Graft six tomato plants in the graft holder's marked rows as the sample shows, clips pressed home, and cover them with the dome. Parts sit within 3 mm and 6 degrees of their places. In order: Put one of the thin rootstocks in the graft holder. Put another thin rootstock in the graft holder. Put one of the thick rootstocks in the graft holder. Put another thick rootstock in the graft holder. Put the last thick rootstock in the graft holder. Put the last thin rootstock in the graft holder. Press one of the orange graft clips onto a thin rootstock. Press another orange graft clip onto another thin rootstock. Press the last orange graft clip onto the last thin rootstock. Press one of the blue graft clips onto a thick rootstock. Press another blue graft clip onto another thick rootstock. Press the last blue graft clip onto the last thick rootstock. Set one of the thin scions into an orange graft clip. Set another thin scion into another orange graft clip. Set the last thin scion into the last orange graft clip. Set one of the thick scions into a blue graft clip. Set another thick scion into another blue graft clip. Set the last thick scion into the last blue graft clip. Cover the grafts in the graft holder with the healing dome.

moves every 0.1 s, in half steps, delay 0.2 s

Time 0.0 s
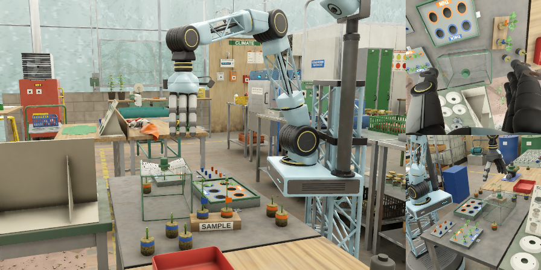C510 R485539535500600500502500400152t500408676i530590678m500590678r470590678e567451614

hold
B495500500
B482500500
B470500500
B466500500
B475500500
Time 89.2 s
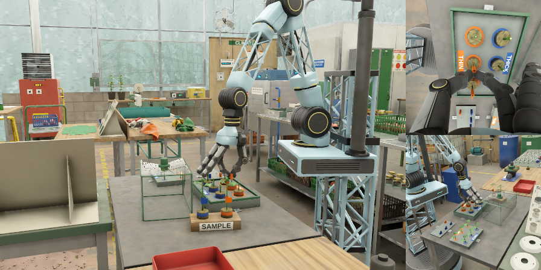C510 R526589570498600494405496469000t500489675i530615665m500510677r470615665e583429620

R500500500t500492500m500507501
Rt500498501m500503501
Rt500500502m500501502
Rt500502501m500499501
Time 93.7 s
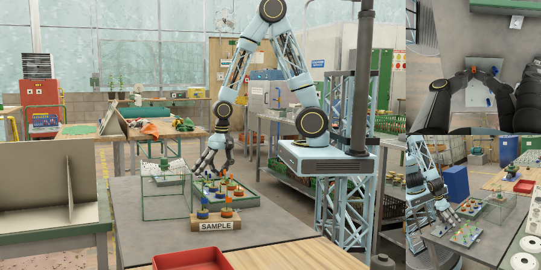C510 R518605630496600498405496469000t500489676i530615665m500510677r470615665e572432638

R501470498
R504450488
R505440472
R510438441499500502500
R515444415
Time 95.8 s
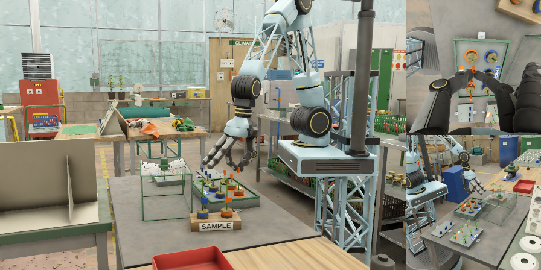C510 R532579554491600498405491469000t500489676i530615665m500510677r470615665e590427617

hold
R499500502
hold
hold
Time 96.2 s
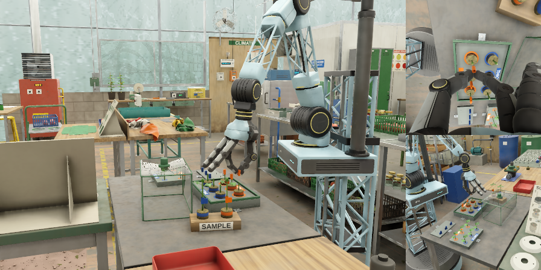C510 R532581554491600497405490469000t500489676i530615665m500510677r470615665e589428617

hold
R499510502502500494500
R496522502504500491500
R494528501503500492500
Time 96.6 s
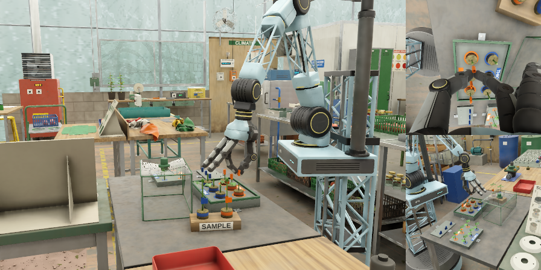C510 R532581554491600497405491469000t500489676i530615665m500510677r470615665e589428617

R498522499
R503514500
R502512501
R499512502
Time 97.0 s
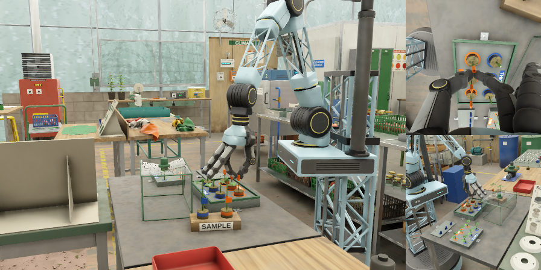C510 R532586554496600498405495469000t500489676i530616665m500510677r470616665e582430615

R499510502
R500510500
R500512500
R500510500
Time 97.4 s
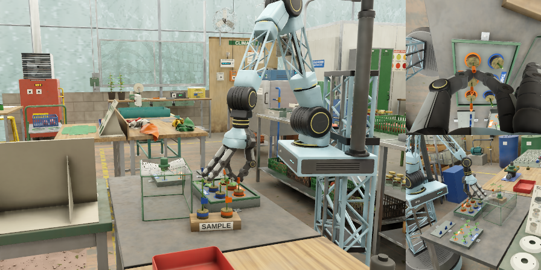C510 R532588554495600498405495469000t500489676i530616665m500510677r470616665e580430614

hold
R502498501
R500494500
R500492500
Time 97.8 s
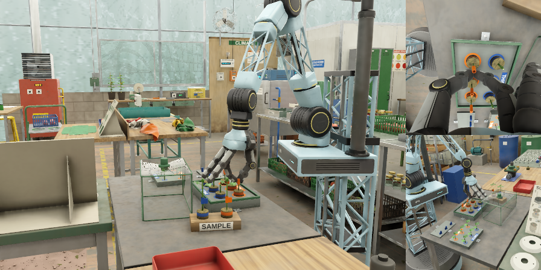C510 R531589554495600498405495469000t500489675i530616665m500510677r470616665e579431613

R500490500
hold
R500496500
R500498500
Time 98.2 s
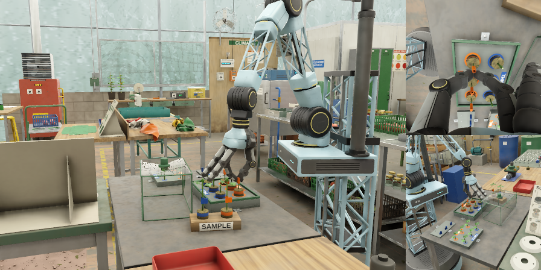C510 R532588554495600498405495469000t500489675i530616665m500510677r470616665e580430614

hold
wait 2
R500502500494500498500
R501504498491500496500
R500508500492500497500
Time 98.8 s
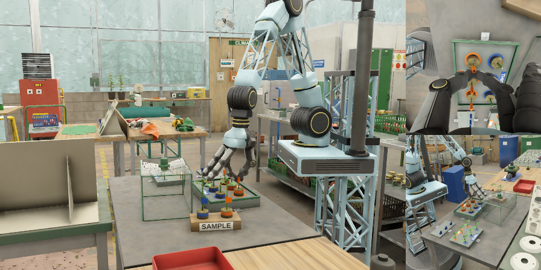C510 R532587554495600498405495469000t500489675i530616665m500510677r470616665e581430614

R500510500
hold
hold
hold
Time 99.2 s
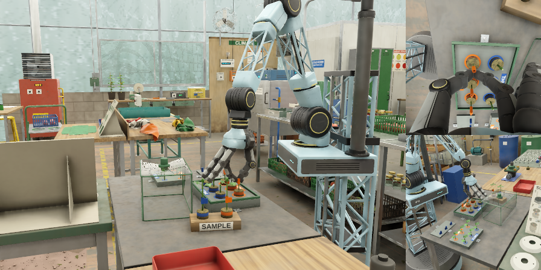C510 R532589554497600494405495469000t500489675i530616665m500510677r470616665e579430615

R501502498
Rt500490500m500508500
Rt500488499i500494504m500507499r500494504
Rt500489498i500497502m500507499r500497502
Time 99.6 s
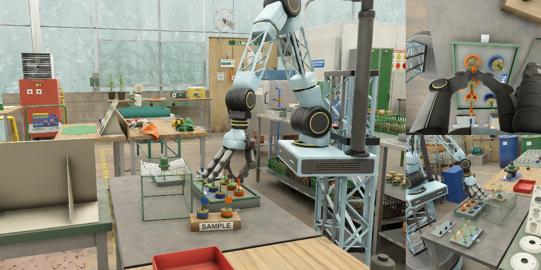C510 R532589554497600494405495469000t500489675i530616665m500510677r470616665e579430615

Rt500492500i500495504m500507501r500495504
Rt500498501m500503502
Rt500501502i500499500m500501502r500499500
Ri500497502m500499501r500497502
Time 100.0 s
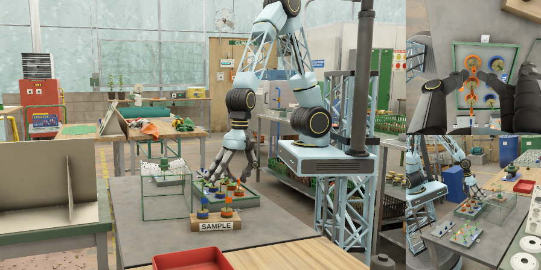C510 R532589554497600494405495469016t500478674i530608670m500518676r470608670e579431615

Ri500494503r500494503
Ri500494503r500494503
Ri500496502r500496502
Ri500495502r500495502
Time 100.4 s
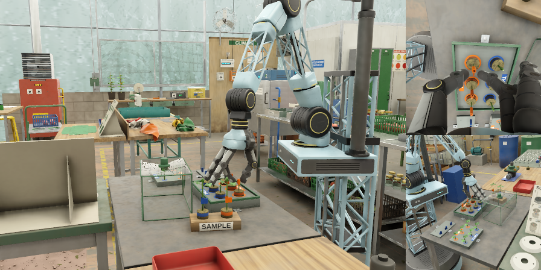C510 R532589554497600494405495469017t500479676i530605672m500519678r470605672e579431615

Ri500494502r500494502
Ri500494502r500494502
R499496502i500494502r500494502
R500484500i500493502r500493502
R500470503i500493502r500493502
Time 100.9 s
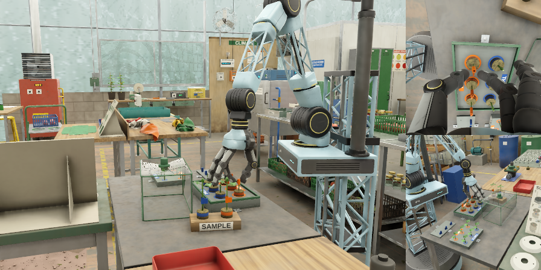C510 R532589554497600494405495469016t500479676i530595676m500519678r470595676e579431615

R497462515i500493502r500493502
R489462534i500494501r500494501
R478470563i500494501r500494501
R469482586i500494501r500494501
